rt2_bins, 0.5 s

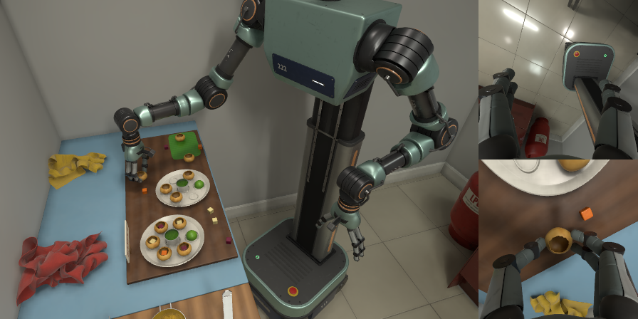R 519 -387 55, 0 0 -100, 83 56 0, 37, tips 0 -27 145, 12 27 146, -12 27 147. L 189 270 43, 0 0 -100, 0 -100 0, 126, tips 0 75 145, 12 -74 147, -12 -74 147. Base. Camera 816 551 859, -50 -60 -63, -77 64 -1

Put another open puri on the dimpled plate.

0 70 174 142 128 129 135 211 128 128 128 128 128 128 128 127 128 128 128 128 128 128 128 0 128 128 128 128 128 128 128 128 128 128 128 128
